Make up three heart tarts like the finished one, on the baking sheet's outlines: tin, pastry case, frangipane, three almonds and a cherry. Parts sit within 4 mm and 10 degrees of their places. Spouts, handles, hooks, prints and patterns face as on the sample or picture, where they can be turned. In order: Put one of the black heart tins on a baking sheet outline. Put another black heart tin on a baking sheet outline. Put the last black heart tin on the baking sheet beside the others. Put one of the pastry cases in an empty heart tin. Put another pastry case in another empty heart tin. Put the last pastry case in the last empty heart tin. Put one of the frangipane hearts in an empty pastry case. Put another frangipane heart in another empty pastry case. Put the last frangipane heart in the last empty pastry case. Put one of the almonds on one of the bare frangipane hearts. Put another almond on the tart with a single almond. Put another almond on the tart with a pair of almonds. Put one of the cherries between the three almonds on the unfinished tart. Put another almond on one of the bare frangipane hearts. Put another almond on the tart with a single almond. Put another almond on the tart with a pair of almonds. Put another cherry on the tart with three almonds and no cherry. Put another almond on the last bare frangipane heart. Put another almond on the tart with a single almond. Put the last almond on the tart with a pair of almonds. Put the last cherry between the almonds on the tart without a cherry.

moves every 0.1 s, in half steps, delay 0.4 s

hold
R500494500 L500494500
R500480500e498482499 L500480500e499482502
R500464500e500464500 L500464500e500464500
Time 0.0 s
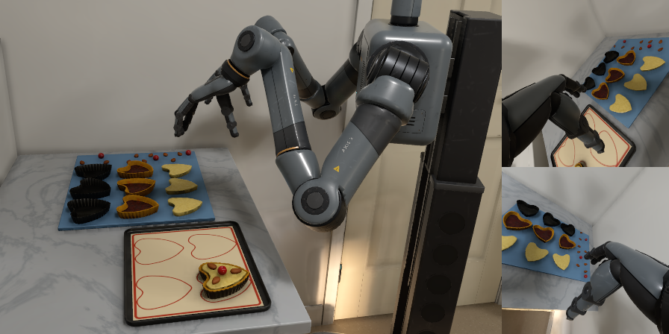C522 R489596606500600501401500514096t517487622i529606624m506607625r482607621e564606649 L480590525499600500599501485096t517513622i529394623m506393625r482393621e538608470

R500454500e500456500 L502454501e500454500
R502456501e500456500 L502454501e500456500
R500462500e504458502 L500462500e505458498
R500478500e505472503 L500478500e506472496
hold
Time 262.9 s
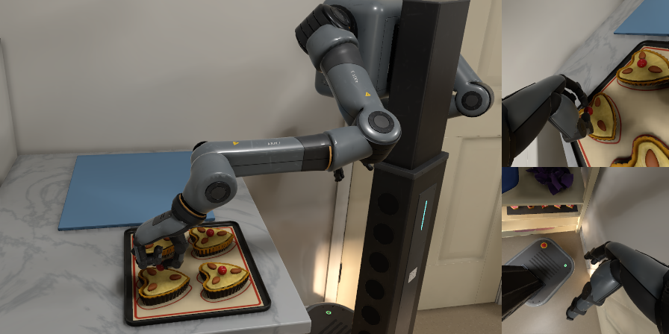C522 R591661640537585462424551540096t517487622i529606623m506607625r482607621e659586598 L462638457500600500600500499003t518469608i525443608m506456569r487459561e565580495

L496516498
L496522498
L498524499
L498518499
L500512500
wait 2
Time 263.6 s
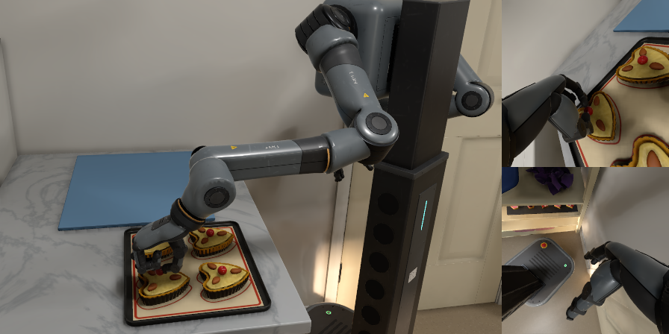C522 R591661640537585462424551540096t517487622i529606623m506607625r482607621e660586598 L461641457500600500600500499003t518469608i525443608m506456569r487459561e564582495

L500502500
hold
hold
hold
Lt500499500i500501500
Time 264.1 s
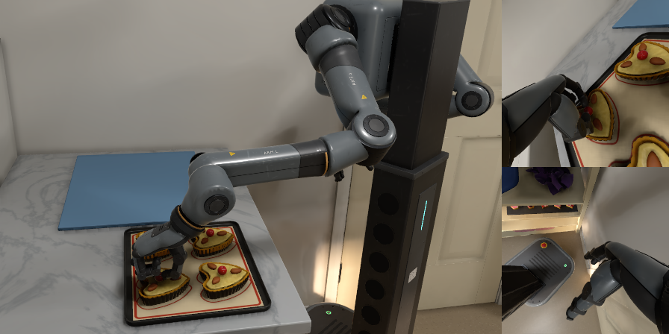C522 R591661640537585462424551540096t517487622i529606623m506607625r482607621e660586598 L461643457500600500600500499003t518469608i525443608m506456569r487459561e563582495

Lt500501500i500501500
Li500499500
Lt500502500i500498500
Lt500503500i500497500
Lt500503500i500496500
Li501495500m500500502r500500502
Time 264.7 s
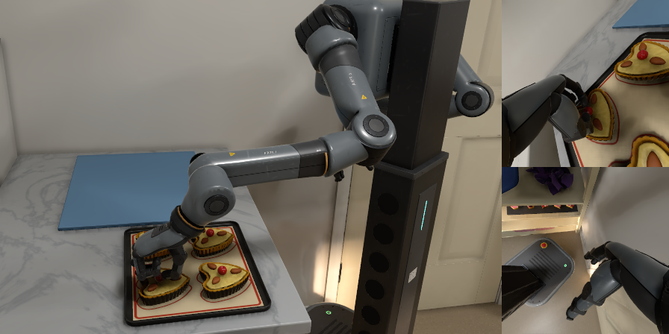C522 R591661640537585462424551540096t517487622i529606623m506607625r482607621e659586598 L461644457500600500600500499003t518469608i525443609m506456569r487459561e563582495

Lt500500501m500500504r500501503
Lt500499500i500497500m500500504r500501504
Lm500500503
Lm500500502r500500502
hold
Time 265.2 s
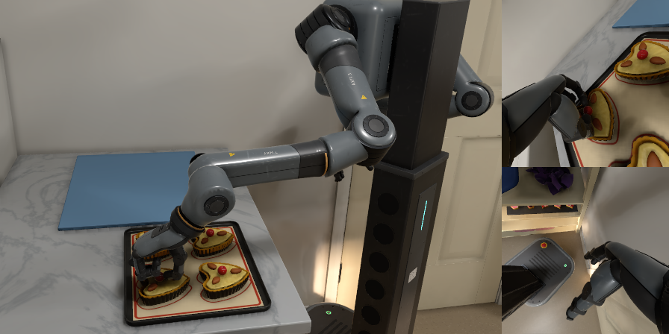C522 R591661640537585462424551540096t517487622i529606623m506607625r482607621e659586598 L461644457500600500600500499009t517473607i525437609m506456570r487459562e563582495

Lr500500501
L500494500t500506500i501494500
L500484500t500510501i501489501
L500464500t500516505i502484505
L499442502t500513507i501487508e508488493
L499424513t500509505i501491506e509500504
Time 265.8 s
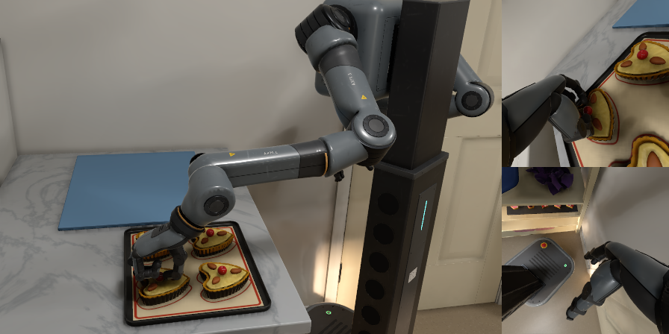C522 R591661640537585462424551540096t517487622i529606623m506607625r482607621e659586598 L461644457500600500600500499010t518472607i526435609m506456575r487460566e563582495

L497412534t499505503e511506509
L497414560t500502502i500499501e510520520
L498428581e511522523
L497444593e513514519
L495456601e513508515
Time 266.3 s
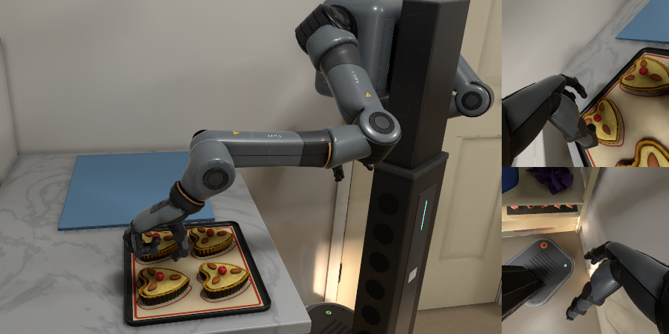C522 R591661640537585462424551540096t517487622i529606623m506607625r482607621e659586598 L461627460500600500600500499038t517491614i527416617m506456575r487460567e566581496

L498466596e507510514
L498474585
L497482565
L498490543
L498494523
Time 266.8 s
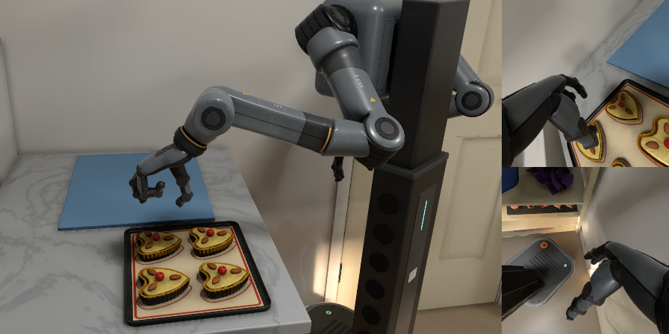C522 R591661640537585462424551540096t517487622i529606623m506607625r482607621e659586598 L460613482500600499600500499038t517491616i527416617m506456575r487460567e569585500

hold
hold
hold
hold
hold
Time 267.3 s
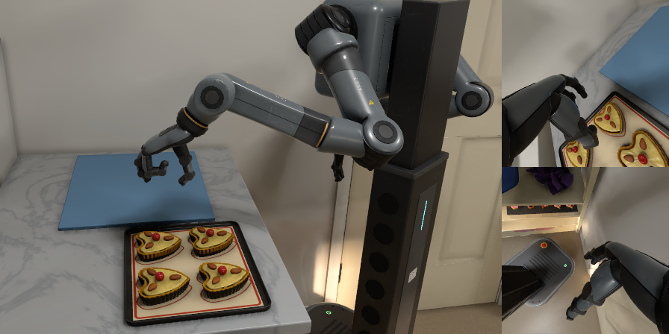C522 R591661640537585462424551540096t517487622i529606623m506607625r482607621e660586598 L459609495500600500600500499038t517491616i527416617m506456575r487460567e569587502

hold
hold
hold
hold
hold
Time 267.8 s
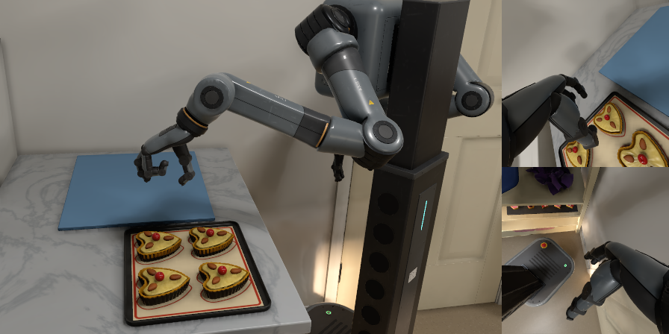C522 R591661640537585462424551540096t517487622i529606623m506607625r482607621e659586598 L459609495500600500600500499038t517491616i527416617m506456575r487460567e569587502

hold
hold
hold
hold
hold
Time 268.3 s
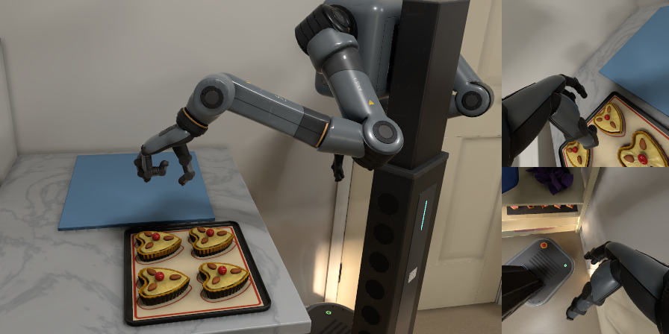C522 R591661640537585462424551540096t517487622i529606623m506607625r482607621e659586598 L459609494500600500600500499038t517491616i527416617m506456575r487460567e569587502

done
